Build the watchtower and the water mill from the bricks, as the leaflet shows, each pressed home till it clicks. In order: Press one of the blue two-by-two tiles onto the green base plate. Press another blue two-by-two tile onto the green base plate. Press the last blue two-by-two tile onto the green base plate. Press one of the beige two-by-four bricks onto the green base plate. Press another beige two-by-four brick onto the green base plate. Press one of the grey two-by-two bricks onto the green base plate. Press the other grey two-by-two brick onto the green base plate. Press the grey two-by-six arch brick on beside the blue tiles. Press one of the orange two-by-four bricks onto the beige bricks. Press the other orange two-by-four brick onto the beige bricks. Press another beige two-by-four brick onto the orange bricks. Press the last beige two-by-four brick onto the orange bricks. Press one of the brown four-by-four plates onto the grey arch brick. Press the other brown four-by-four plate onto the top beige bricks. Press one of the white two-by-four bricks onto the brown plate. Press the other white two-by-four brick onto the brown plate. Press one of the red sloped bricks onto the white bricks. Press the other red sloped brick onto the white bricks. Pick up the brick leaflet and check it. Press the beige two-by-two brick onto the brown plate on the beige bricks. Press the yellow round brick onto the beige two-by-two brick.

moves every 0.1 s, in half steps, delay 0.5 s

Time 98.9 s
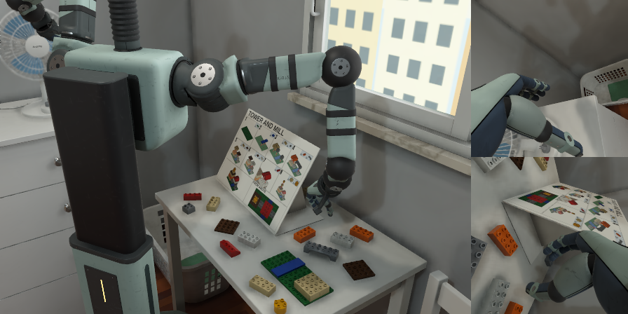C526 R566666513534592521447500585047t513510604i520569606m505569605r492534556e555557483 L359581610500600499459499409081t513510603i518411604m503410605r489410602e394501567

R495518573
R481522575
R469524581
R460528588
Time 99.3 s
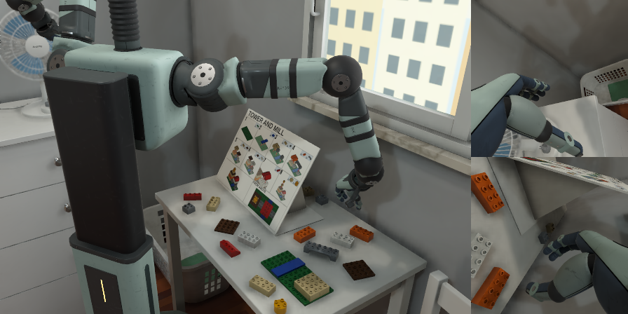C526 R586667523534591521447500585047t513510604i520569606m505569605r492534556e555564480 L359581610500600499458499409081t513510603i518411604m503410605r489410602e394501568

R454532596
R454534596
R455532591
R461526575
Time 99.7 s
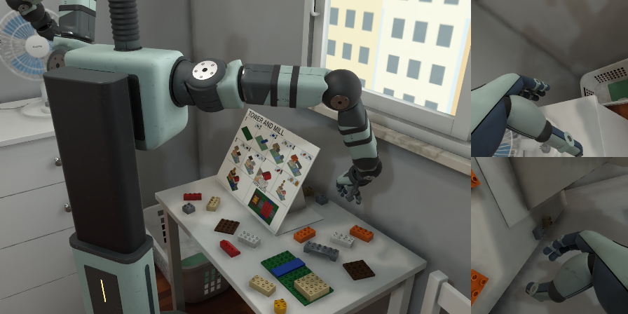C526 R585673538534592521447500585047t513510604i520569606m505569605r492534556e556570483 L359581610500600499458499409081t513510603i518411604m503410605r489410602e394501568

R471520555
R482510531
R493502511
hold
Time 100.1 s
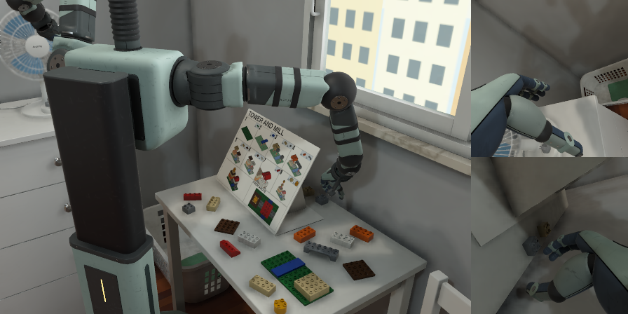C526 R576681559534591521447500585047t513510604i520569606m505569605r492534556e557576502 L359581610500600499458499409081t513510603i518411604m503410605r489410602e394501567

hold
hold
hold
hold
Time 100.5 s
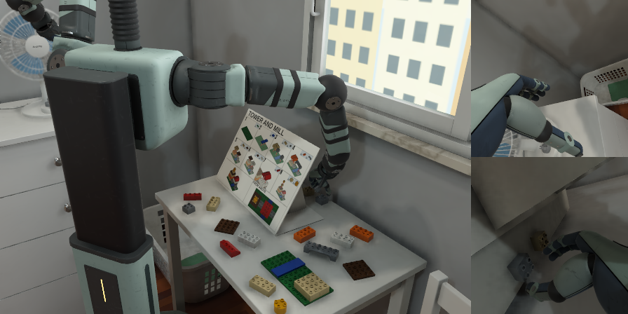C526 R571685569534591522447500585047t513510604i520569606m505569605r492534556e556579509 L359581610500600499458499409081t513510603i518411604m503410605r489410602e394501567

R499496498
hold
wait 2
R497516497500498500500t500502501i500498500m500498500
R497534497t500506500r500500499
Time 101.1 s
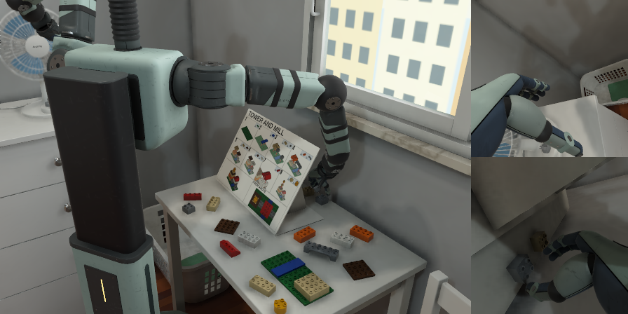C526 R571685570534591522447500585047t513510604i520569606m505569605r492534556e556579509 L359581610500600499458499409081t513510603i518411604m503410605r489410602e394501567

R499540498499498498500t500502500i500499500m500499500
R499538498t500503500i500498500m500498500
R498522501500500500500t500498500i500499500m500499500
R497506499
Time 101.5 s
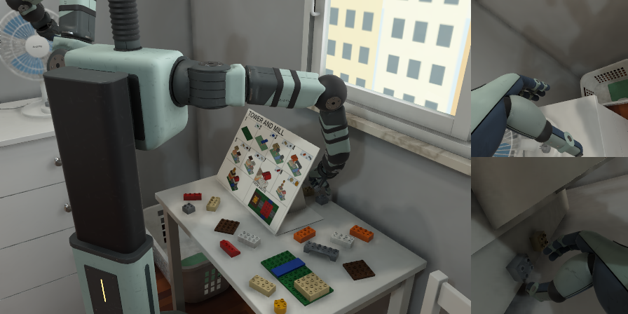C526 R571686569534591522447500585047t513510604i520569606m505569605r492534556e555580510 L359581610500600499458499409081t513510603i518411604m503410605r489410602e394501567

hold
hold
R499500498t500502500i500498500m500498500
Rt500505500i500495500m500495500
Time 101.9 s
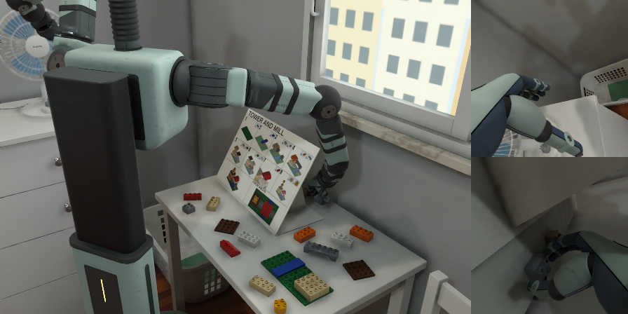C526 R571694569534591522446500584041t513513604i520567606m505567605r492534555e553587513 L359581610500600499458499409081t513510603i518411604m503410605r489410602e394501567

R498500501i500495500m500495500
R500500500t500505500i500494500m500495500
Rt500504500i500494500m500495500
Rt500504500i500494500m500495500
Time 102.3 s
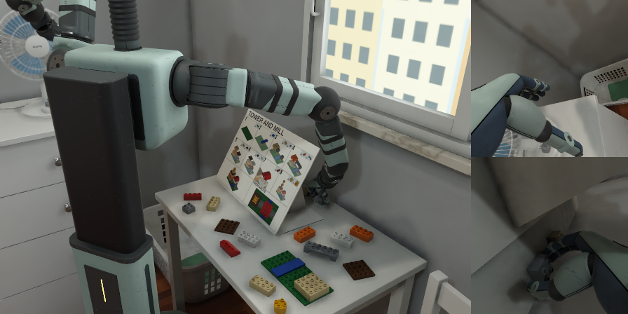C526 R571694569534591522446500584042t513512604i520567606m505567605r492534555e553588513 L359581610500600499458499409081t513510603i518411604m503410605r489410602e394501567

Rt500501500i500494500m500495500
Rt500503499i500497499m500499499
R499496496t501512497i499495498m500496498r500500499
R505486484500502500500t502520495i499492497m500494497r500500497
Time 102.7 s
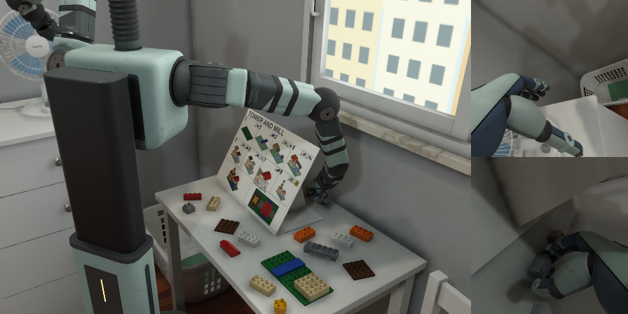C526 R571694569534591522446500584031t513517604i520560606m505561605r492534555e553588513 L359581610500600499458499409081t513510603i518411604m503410605r489410602e394501567

R515474466501506502500t502521494i499491497m500492497
R524472442499514504500t502520495i499490497m500491497
R534474420500520506500i499489497r500500498
R540478408500526506500r500500498e511478427
